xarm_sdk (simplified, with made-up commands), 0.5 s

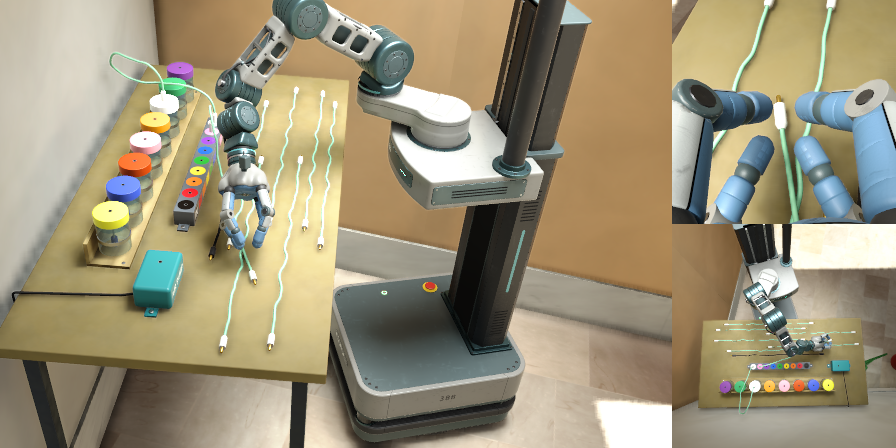R 563 261 73, 3 79 -61, 68 -46 -57, 31, tips 0 -25 157, 25 0 157, 0 25 158, -25 0 157. Base. Camera 729 1456 1049, -22 -76 -61, -97 23 6
arm.set_servo_cartesian([563.2, 260.6, 73.1, -136.8, -33.7, 28.1])
arm.set_gripper_position(163)
arm.move_thumb(0.0, -24.8, 157.3)
arm.move_index(24.6, 0.0, 157.5)
arm.move_middle(0.0, 25.0, 157.5)
arm.move_ring(-24.5, 0.0, 157.5)
base.move(0.0, 0.0, 0.0)

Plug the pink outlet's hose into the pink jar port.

arm.set_servo_cartesian([562.1, 291.2, 45.9, -142.8, -31.5, 36.4])
arm.set_gripper_position(165)
arm.move_thumb(0.0, -24.2, 157.2)
arm.move_index(24.4, 0.0, 157.5)
arm.move_middle(0.0, 25.1, 157.5)
arm.move_ring(-25.1, 0.0, 157.4)
